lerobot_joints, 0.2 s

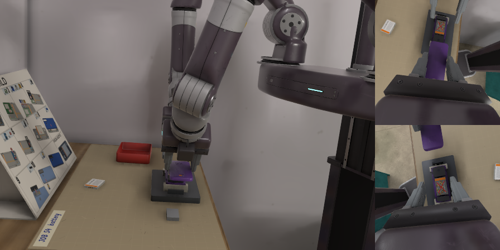R joints 20 33 54 95 93 37 -4, 362 -155 101, 20 56 -80, 94 -34 0, 61. L joints -11 49 34 78 63 46 26, 413 -24 122, -20 -61 -76, -94 33 -1, 47. Torso joints 845. Base. Camera 761 760 391, -41 -89 -21, -91 40 8
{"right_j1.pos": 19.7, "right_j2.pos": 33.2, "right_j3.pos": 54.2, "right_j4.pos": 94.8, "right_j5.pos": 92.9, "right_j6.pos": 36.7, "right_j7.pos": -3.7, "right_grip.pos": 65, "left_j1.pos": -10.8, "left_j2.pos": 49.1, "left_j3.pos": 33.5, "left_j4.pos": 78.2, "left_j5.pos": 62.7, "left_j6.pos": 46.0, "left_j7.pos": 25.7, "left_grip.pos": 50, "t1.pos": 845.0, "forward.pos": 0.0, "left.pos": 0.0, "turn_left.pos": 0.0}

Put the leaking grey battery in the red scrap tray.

{"right_j1.pos": 19.5, "right_j2.pos": 33.9, "right_j3.pos": 54.3, "right_j4.pos": 94.2, "right_j5.pos": 93.1, "right_j6.pos": 36.7, "right_j7.pos": -3.7, "right_grip.pos": 65, "left_j1.pos": -10.8, "left_j2.pos": 49.1, "left_j3.pos": 33.5, "left_j4.pos": 78.2, "left_j5.pos": 62.7, "left_j6.pos": 46.0, "left_j7.pos": 25.6, "left_grip.pos": 39, "t1.pos": 844.9, "forward.pos": 0.0, "left.pos": 0.0, "turn_left.pos": 0.0}
